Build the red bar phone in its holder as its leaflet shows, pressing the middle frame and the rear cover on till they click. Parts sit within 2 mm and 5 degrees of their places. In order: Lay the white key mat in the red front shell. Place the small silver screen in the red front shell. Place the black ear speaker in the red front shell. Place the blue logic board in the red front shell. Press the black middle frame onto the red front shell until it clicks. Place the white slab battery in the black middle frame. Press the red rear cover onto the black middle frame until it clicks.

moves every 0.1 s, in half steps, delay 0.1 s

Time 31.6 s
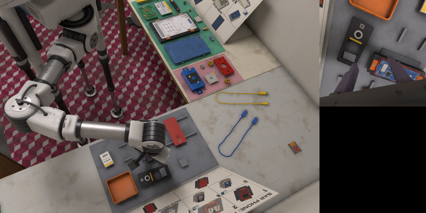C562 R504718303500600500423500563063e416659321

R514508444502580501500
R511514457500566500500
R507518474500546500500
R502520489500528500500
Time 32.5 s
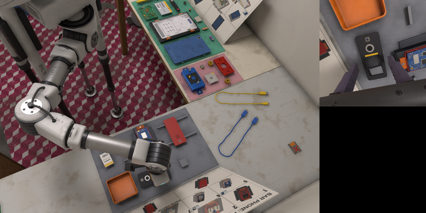C562 R507723293500600501466500594063e421660319

R500514500499500502496
R500522500
R500524500500500500493
R500520500
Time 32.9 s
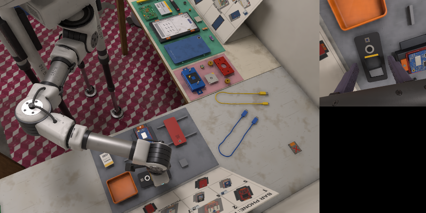C562 R507726293499600500466500594059e421661319

R500514500
hold
hold
R500500500500500500496
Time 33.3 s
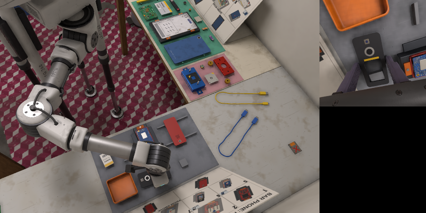C562 R507728293500600500466500594056e421662319

hold
R500502500500500500495
hold
R500500500500500500494
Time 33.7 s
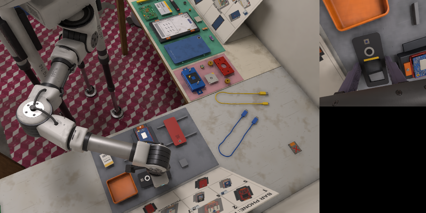C562 R507728293500600500466500594051e421662319

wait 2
R500486500500496500500
R499468504500486500500
R496454517500458500500
R491454532500430500500
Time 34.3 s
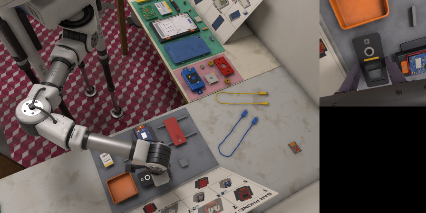C562 R507723295500600500454500589051e420660320

R488466551500412500500
R484482565500406500500
R483492572500402500500
R481498574502402501500
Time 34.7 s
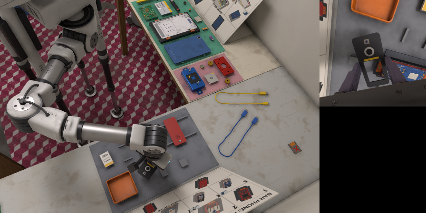C562 R503718307500600499410500543051e414658321

R483500572502404501500
R484500571502408501500
R486502562502418501500
R488504551500432500500
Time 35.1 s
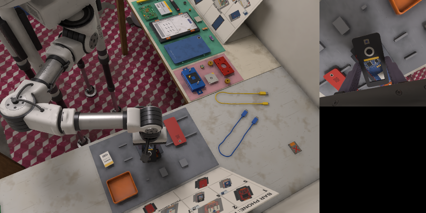C562 R500718321499600499402499479051e411659322

R491512532500454500500
R495518515500474500500
R499514504
R502506501
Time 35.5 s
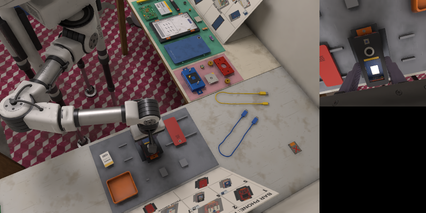C562 R499721325499600499409498458051e409661322

R502500501500500500500
hold
hold
R500504500
R501508498503500500500
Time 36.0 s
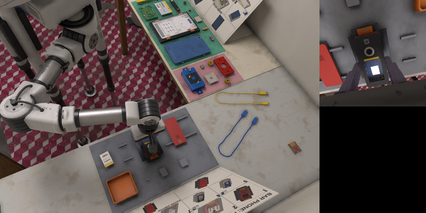C562 R499721325499600499409498458051e410661322

R501514498
R500514500
R500512500
R500510500
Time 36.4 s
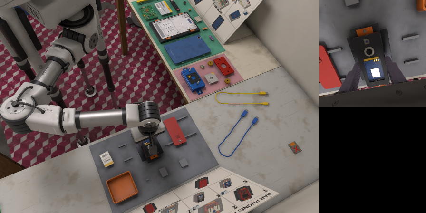C562 R499723325499600500410499457051e410663322

hold
hold
R500504500
R500498500
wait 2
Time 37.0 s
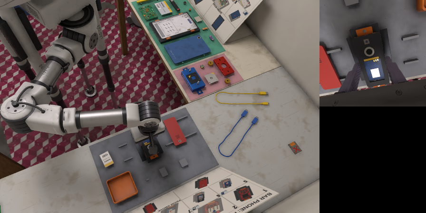C562 R499723325498600500410498457051e410663322

hold
R500498500501500498515
R500498500501500498508
hold
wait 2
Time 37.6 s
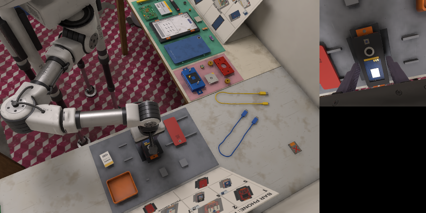C562 R499723325499600500409499457059e409663322

R500500500500500500500
hold
hold
R497484497
R488472495500498500500
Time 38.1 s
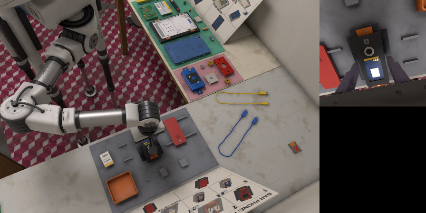C562 R499722325499600500410499457059e409662322

R460474482500496500500
R430488468500494500500
R408496457501494498500e412514538
R403498456501494498486
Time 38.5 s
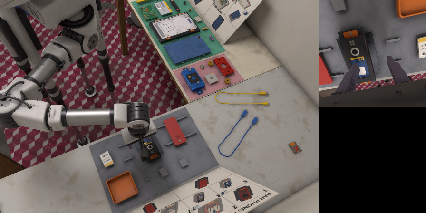C562 R486718319499600500411499454059e397662327

R404500455498494499500
R408502457498494499500
R416506462500494500500
R434510469
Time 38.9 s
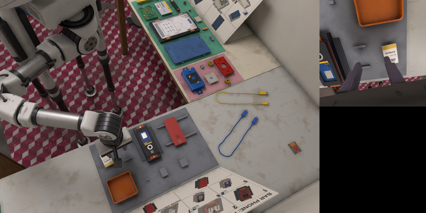C562 R468719310500600500413500450045e381664336

R459518480
R479522490500498500500
R493516496
hold
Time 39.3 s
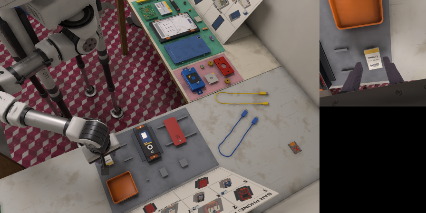C562 R462722308500600500414500449045e377666339

hold
R502500501
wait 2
R500510500500500500496
R497520500500500500493
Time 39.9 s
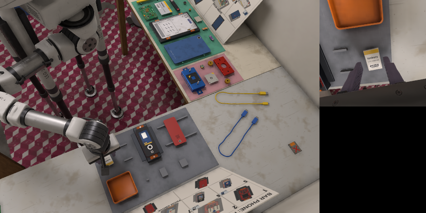C562 R462723308500600500414500449045e377667339

R499524502
R500520500
R500512500
hold
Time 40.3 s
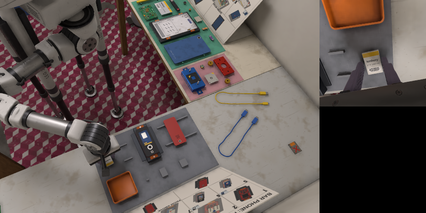C562 R462727308500600500414500449038e377669339

hold
R500500500500500500496
hold
R500500500500500500493
hold
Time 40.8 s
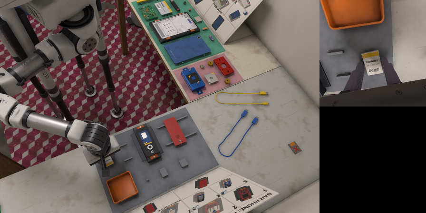C562 R462727308500600500414500449033e377669339

hold
hold
R502482501500502500497
R507464504
R531454519500502500500
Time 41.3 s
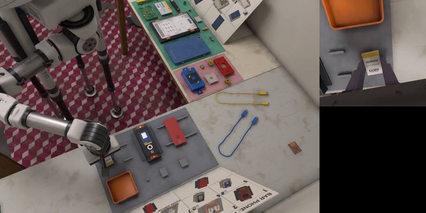C562 R462724308500600500413500450033e377667339

R558458534500504500500
R580474548502506501500
R590490554502506501500
R596500557500506500500
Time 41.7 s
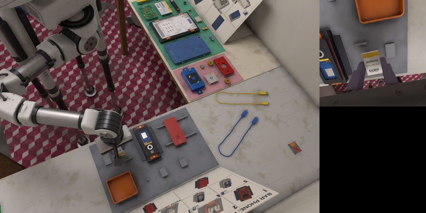C562 R477718317500600500412500453033e388662332

R593500554500506500500
R583500551500506500500
R568500540
R545506528500502500500
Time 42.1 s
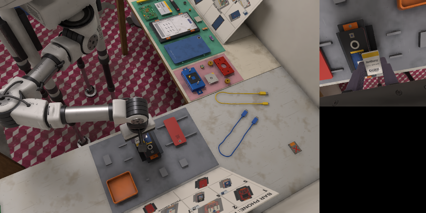C562 R494718327499600500410499456033e404660324

R525512514
R510510506
hold
hold
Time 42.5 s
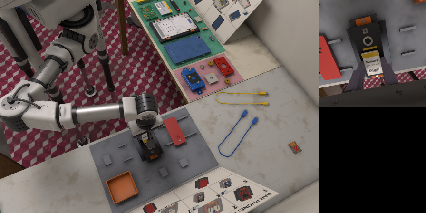C562 R497720329499600500410499457033e408661323

hold
R498504499
R498508499
R500510500
R500510500
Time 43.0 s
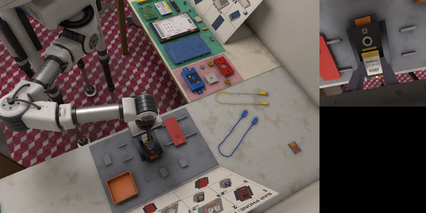C562 R497721329500600500410500457033e407661323

R500508500
R500506500
hold
hold
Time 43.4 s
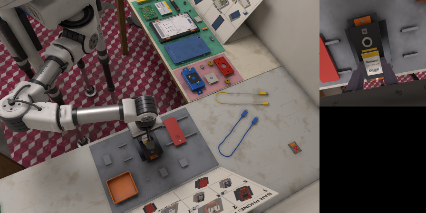C562 R497722329500600500410499457033e407662322

R500502500501502498508
hold
R500502500500500500500
hold
hold
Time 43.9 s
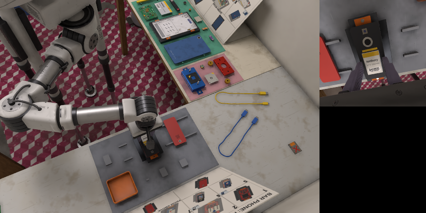C562 R497722329500600500410500457041e407662322

hold
R504486501
R515474505500500500522
R545478512500502500500
R577492521
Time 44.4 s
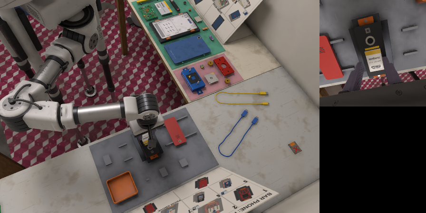C562 R501719330500600500409500458041e411660322

R598500527500502500500
R600502528500502500500
R590504525500504500500
R572508520
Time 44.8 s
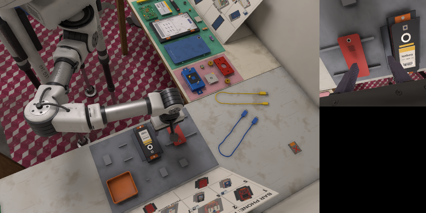C562 R521719336499600500409499459063e432659318

R545518512
R520522507
R506516502
R503506500
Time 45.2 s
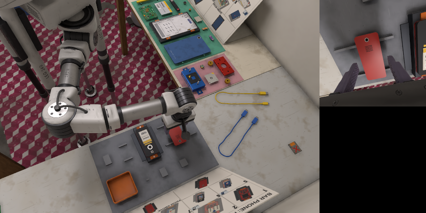C562 R527722338500600500408500460063e439661318

hold
hold
R499512502500500500496
R500522503500500500493
R502526501
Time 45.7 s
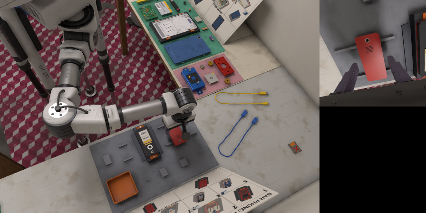C562 R527724338500600500408500460063e439662318

R502520501
R500510500
R500504500
hold
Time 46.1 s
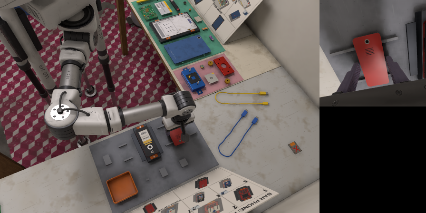C562 R527727338500600500408500460056e439664318

R500500500500500500496
hold
R500500500500500500491
hold
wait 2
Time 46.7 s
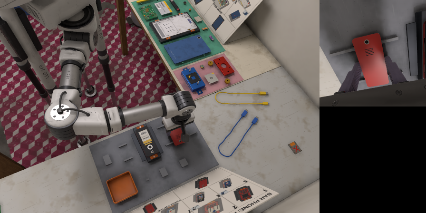C562 R527727338500600500408500460051e439664318

hold
R500500500500500500494
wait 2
R497482500
R491464495e489490501
R466452484500498500500
R438456470
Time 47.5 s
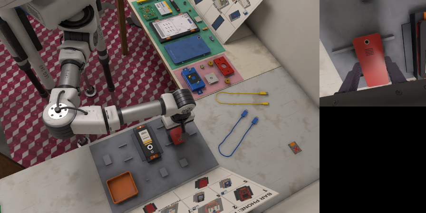C562 R525722337500600500409500459051e436662318

R413472460500498500500
R405490457500498500500
R411498460
R425500467502498501500
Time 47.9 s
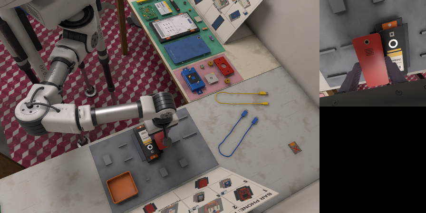C562 R506718328500600500409500458051e416660320

R450506478
R472512489
R488510495
R497504497
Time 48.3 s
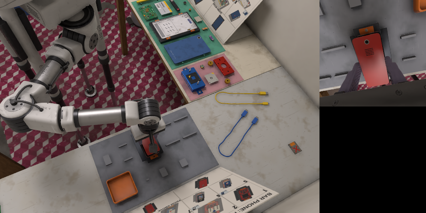C562 R499719325500600500410500457051e409662322

hold
hold
R500504500
R501508498
R501512498
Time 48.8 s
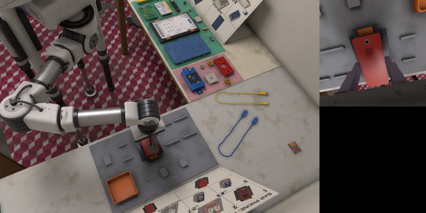C562 R499720325500600500410500457051e409662322

R500514500
R500512500
R500508500
R500508500
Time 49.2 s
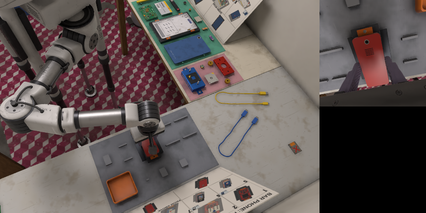C562 R499722325499600500410500457051e409663322

R500508500500500500500
hold
hold
R500504500
R500498500
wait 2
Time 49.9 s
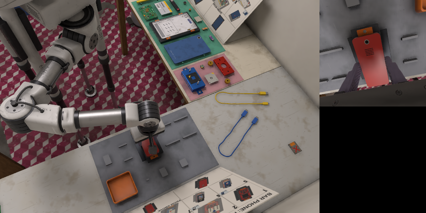C562 R499722325499600500410500457051e409663322

hold
R500498500500500500514
R500498500500500500508
hold
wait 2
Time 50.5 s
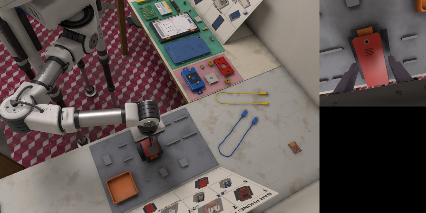C562 R499722325499600500410499457065e409662322

hold
hold
hold
R500484500
R499462502500500500531
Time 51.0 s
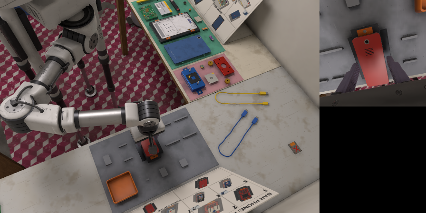C562 R499722325499600500410499457059e409662322

R495436506
R489422509
R484422515
R482434521
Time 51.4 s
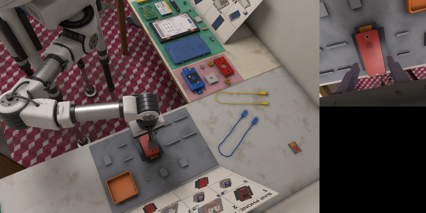C562 R498708326500600500410500457069e407655324

R482454521
R486472517
R492488509
hold
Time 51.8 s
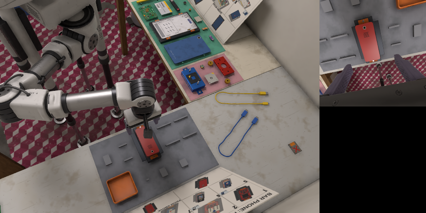C562 R494699330500600500410500457090e405651325

R499500502
hold
hold
hold
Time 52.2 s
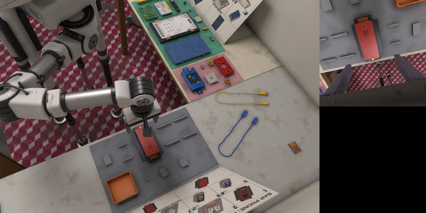C562 R494699331500600500410500457090e405651325

hold
hold
hold
hold
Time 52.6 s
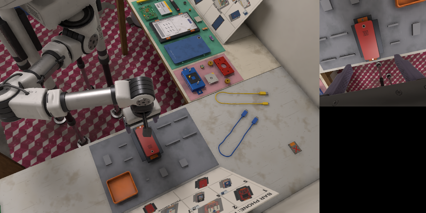C562 R494699331499600500410500457090e405651325

done
